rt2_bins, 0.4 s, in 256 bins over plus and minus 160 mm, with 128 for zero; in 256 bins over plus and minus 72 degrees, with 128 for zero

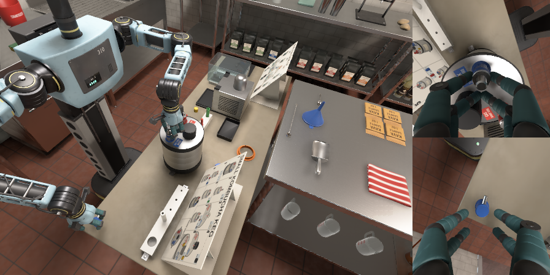R 334 -430 839, 0 0 -100, 88 48 0, 42, tips 19 -29 131, 19 29 131, -19 29 131, -19 -29 131. L 460 -20 1017, 0 0 -100, -89 46 0, 23, tips 19 20 131, 19 -20 131, -19 -6 127, -19 7 127. Base. Camera 780 -489 1682, -22 59 -78, 90 42 7

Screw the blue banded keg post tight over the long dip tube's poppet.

0 128 128 128 128 128 128 159 128 128 128 128 128 128 128 128 128 128 128 128 132 125 128 128 128 94 237 128 129 128 128 127 128 128 127 129 128 129 129 128 128 128
